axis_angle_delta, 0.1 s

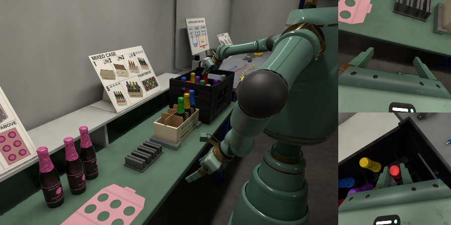R 573 -435 228, 60 -23 -77, -36 -93 0, 30. L 280 369 84, 64 0 -77, 0 -100 1, 110. Base. Camera 42 994 610, 45 -79 -41, -87 -50 1

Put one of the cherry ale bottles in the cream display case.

right position: 0.1 0.0 3.1; rotation: -0.13 -0.99 -0.01 0.3; gripper: 0.1
left position: 0.0 0.0 0.0
